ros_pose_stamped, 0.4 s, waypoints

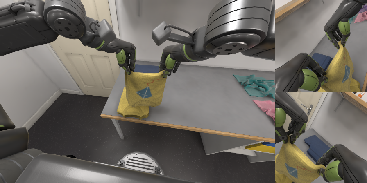R 395 -39 1125, 8 13 -99, 97 23 11, 1, tips 9 40 124, 22 53 126, 3 59 126, -12 48 121, -28 49 109. L 396 90 1127, 3 -16 -99, -82 57 -12, 0, tips 20 -37 125, 21 -53 126, 4 -52 123, -11 -43 119, -28 -49 110. Base. Head 9 49. Camera 98 15 1345, 65 10 -75, 15 -99 0
right_pose: {position: {x: 0.3955, y: -0.0392, z: 1.1254}, orientation: {x: -0.617, y: -0.783, z: -0.074, w: 0.009}}
right_gripper: {position: 0.0008}
right_thumb: {thumb_x: 0.0085, thumb_y: 0.0404, thumb_z: 0.1236}
right_index: {index_x: 0.0221, index_y: 0.0534, index_z: 0.1263}
right_middle: {middle_x: 0.0026, middle_y: 0.0591, middle_z: 0.1262}
right_ring: {ring_x: -0.0123, ring_y: 0.0475, ring_z: 0.1211}
right_little: {little_x: -0.0281, little_y: 0.0489, little_z: 0.1094}
left_pose: {position: {x: 0.3960, y: 0.0903, z: 1.1273}, orientation: {x: 0.459, y: -0.885, z: 0.077, w: 0.023}}
left_gripper: {position: 0.0001}
left_thumb: {thumb_x: 0.0195, thumb_y: -0.0371, thumb_z: 0.1247}
left_index: {index_x: 0.0214, index_y: -0.0527, index_z: 0.1264}
left_middle: {middle_x: 0.0042, middle_y: -0.0518, middle_z: 0.1235}
left_ring: {ring_x: -0.0114, ring_y: -0.0430, ring_z: 0.1190}
left_little: {little_x: -0.0276, little_y: -0.0486, little_z: 0.1096}
base: {forward: 0.0000, left: 0.0000, turn_left: 0.000}
head: {pan: 0.151, tilt: 0.849}

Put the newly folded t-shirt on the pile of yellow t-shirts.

right_pose: {position: {x: 0.3953, y: -0.0404, z: 1.1256}, orientation: {x: -0.617, y: -0.783, z: -0.075, w: 0.010}}
right_gripper: {position: 0.0000}
right_thumb: {thumb_x: 0.0215, thumb_y: 0.0842, thumb_z: 0.0967}
right_index: {index_x: 0.0182, index_y: 0.0267, index_z: 0.1125}
right_middle: {middle_x: 0.0047, middle_y: 0.0421, middle_z: 0.1182}
right_little: {little_x: -0.0280, little_y: 0.0489, little_z: 0.1094}
left_pose: {position: {x: 0.3959, y: 0.0895, z: 1.1276}, orientation: {x: 0.458, y: -0.885, z: 0.076, w: 0.022}}
left_gripper: {position: 0.0000}
left_thumb: {thumb_x: 0.0219, thumb_y: -0.0815, thumb_z: 0.0976}
left_index: {index_x: 0.0180, index_y: -0.0238, index_z: 0.1117}
left_middle: {middle_x: 0.0051, middle_y: -0.0434, middle_z: 0.1194}
left_ring: {ring_x: -0.0114, ring_y: -0.0429, ring_z: 0.1189}
left_little: {little_x: -0.0276, little_y: -0.0486, little_z: 0.1095}
base: {forward: -0.0328, left: 0.0595, turn_left: -0.002}
head: {pan: 0.153, tilt: 0.848}
